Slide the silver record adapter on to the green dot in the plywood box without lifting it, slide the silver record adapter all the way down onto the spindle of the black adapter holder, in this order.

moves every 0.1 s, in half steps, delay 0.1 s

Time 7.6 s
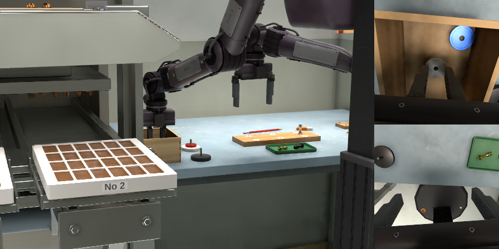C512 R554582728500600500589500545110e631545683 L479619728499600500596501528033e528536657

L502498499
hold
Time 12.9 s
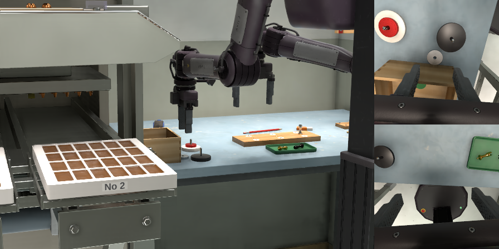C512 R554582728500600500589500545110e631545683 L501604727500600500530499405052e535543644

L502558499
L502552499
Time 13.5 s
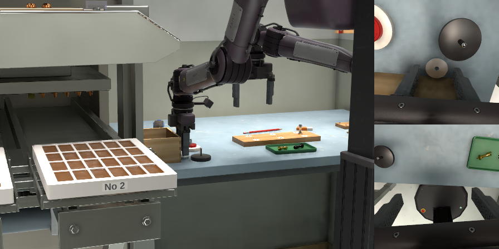C512 R554582728500600500589500545110e631545683 L500621727500600500529500404052e531542646

L503512498
L502508499
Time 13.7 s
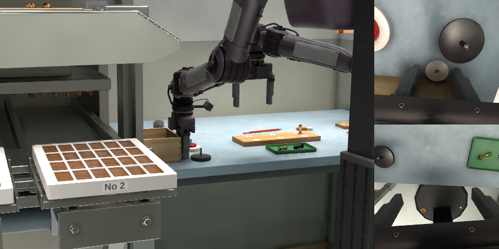C512 R554582728500600500589500545110e631545683 L500623727500600500529500404052e530542646

hold
hold
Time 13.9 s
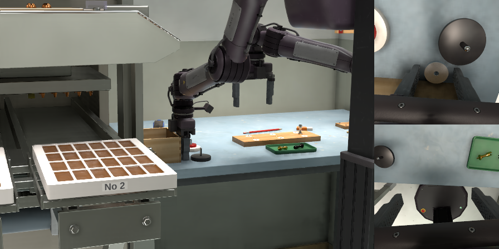C512 R554582728500600500589500545110e631545683 L500624727500600500529500404052e530542647

hold
L503498498500500500460
L503498498500500500460
L503498498500500500460
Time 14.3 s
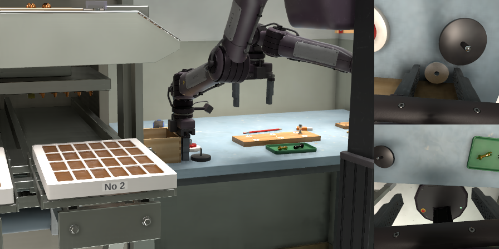C512 R554582728500600500589500545110e631545683 L500624727500600500529500404052e530541647

hold
L502498499500500500460
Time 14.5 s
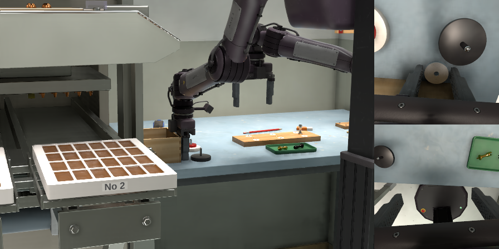C512 R554582728500600500589500545110e631545683 L500624727500600500529500404037e530542647

L502498499500500500490
L502494499500500500490
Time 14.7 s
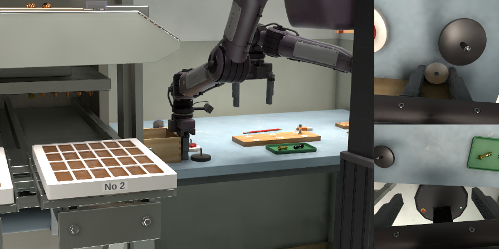C512 R554582728500600500589500545110e631545683 L500624727500600500529500404037e530542647

L503484498500500500490
L505468497
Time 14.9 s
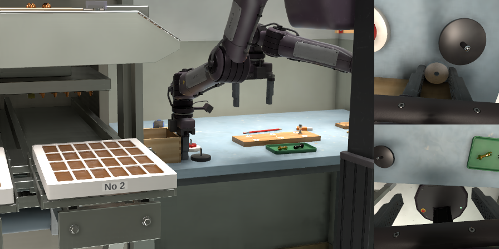C512 R554582728500600500589500545110e631545683 L500624727500600500529500404037e530542647

L510446496
L520430495
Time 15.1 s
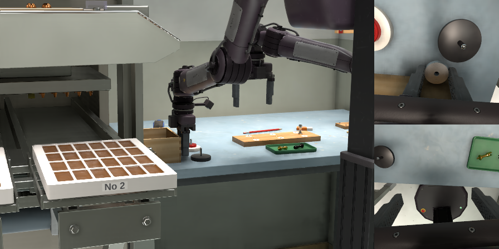C512 R554582728500600500589500545110e631545683 L500620727500600500529500404037e531542645

L535422492
L547428488
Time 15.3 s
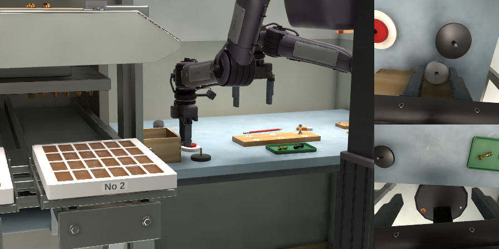C512 R554582728500600500589500545110e631545683 L503611726500600500529500404037e534543643

L553440486
L554454488
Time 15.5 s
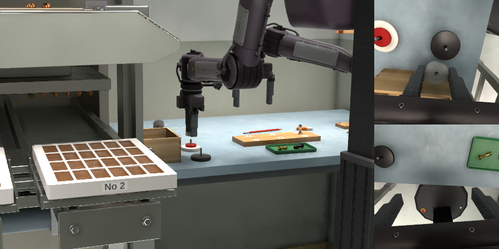C512 R554582728500600500589500545110e631545683 L508604725500600500529500404037e538545641

L540470492
L523484495
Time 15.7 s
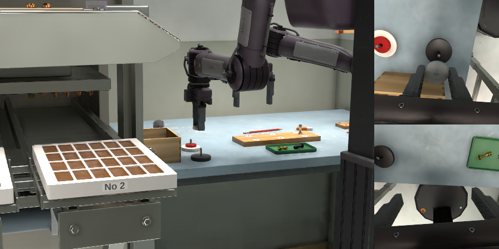C512 R554582728500600500589500545110e631545683 L513599724500600500529500404037e541546639

L510492496
hold
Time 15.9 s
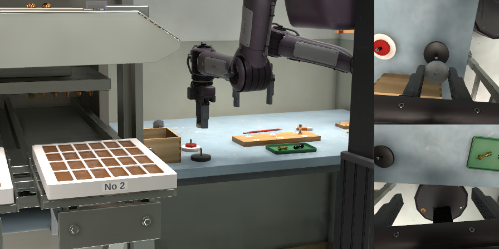C512 R554582728500600500589500545110e631545683 L515598723500600500529500404037e543546638

hold
L502512499
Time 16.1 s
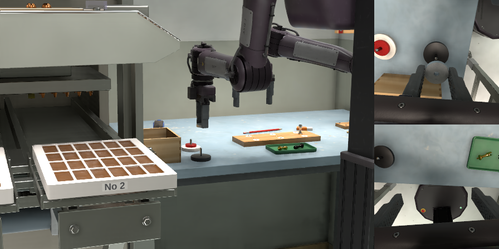C512 R554582728500600500589500545110e631545683 L515598723500600500529500404037e543546638

L499528498
L496544498
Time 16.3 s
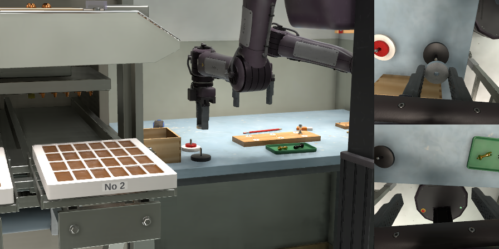C512 R554582728500600500589500545110e631545683 L515600724500600500529500404037e543546638

L496552498
L499550498
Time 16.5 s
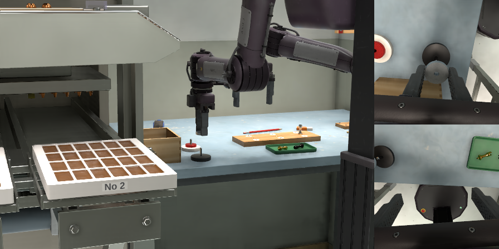C512 R554582728500600500589500545110e631545683 L514606723500600499529499404037e541546638

L499540498
L502528499
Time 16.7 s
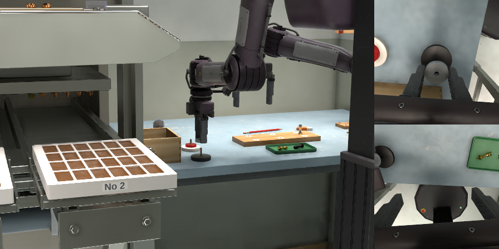C512 R554582728500600500589500545110e631545683 L514611723500600499529499404037e540546638

L503516498
L503510498
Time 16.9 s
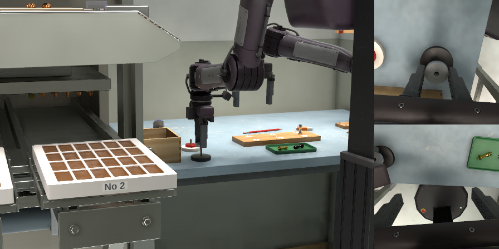C512 R554582728500600500589500545110e631545683 L514614723500600500529500404037e539546638

L502510499
L502514499
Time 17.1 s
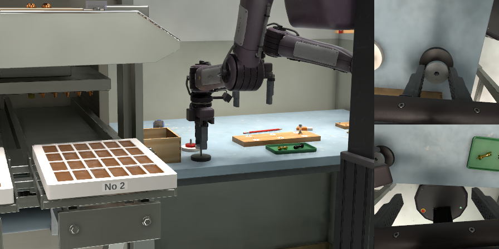C512 R554582728500600500589500545110e631545683 L514615723500600500529500404037e538546638

L502518499e500500504
L502520499e501498506
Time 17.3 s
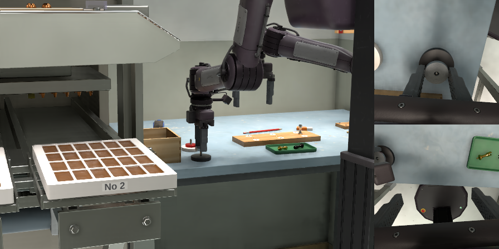C512 R554582728500600500589500545110e631545683 L514617723500600500529500404037e538546638

L502518499
L502514499
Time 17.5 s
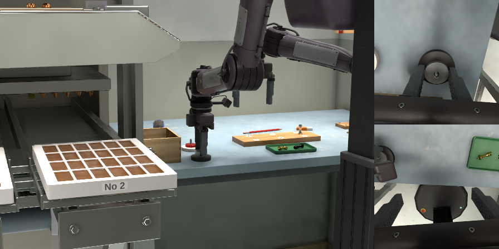C512 R554582728500600500589500545110e631545683 L514620723500600500529500404037e538546638

L502510499
hold
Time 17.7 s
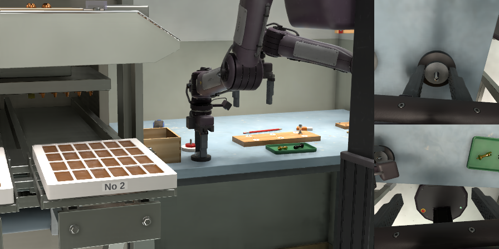C512 R554582728500600500589500545110e631545683 L514621723500600500529500404037e538545639

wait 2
L502500499500500500521
hold
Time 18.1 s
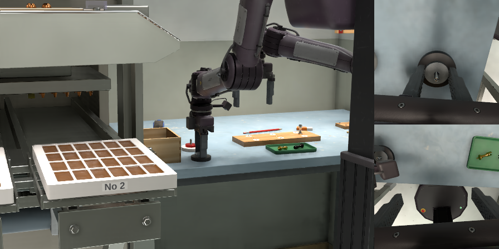C512 R554582728500600500589500545110e631545683 L514622723500600500529500404037e538545639

hold
hold
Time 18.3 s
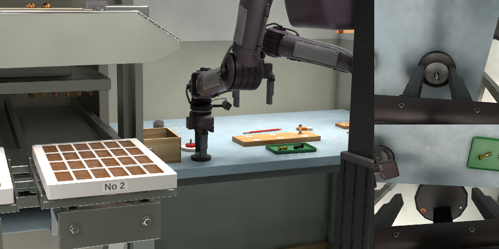C512 R554582728500600500589500545110e631545683 L514622723500600500529500404040e538545639

hold
hold
